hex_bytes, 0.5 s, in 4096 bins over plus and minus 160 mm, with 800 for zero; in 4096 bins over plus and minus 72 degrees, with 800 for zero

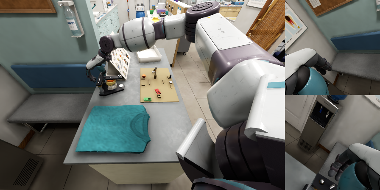R -297 447 594, -1 100 3, -100 -1 -8, 40, tips 22 27 153, 33 88 155, 9 89 155. L -564 109 209, 0 100 0, 73 0 -68, 119, tips 22 14 152, 30 -130 154, 6 -130 154. Base. Head -47 45. Camera 574, 0 71 70, 100 0 0

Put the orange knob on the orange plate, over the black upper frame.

6864F760380480683FAD97FD80D8008008008008007F47FF800800800800800800000800800800800800800800800800800800800800800
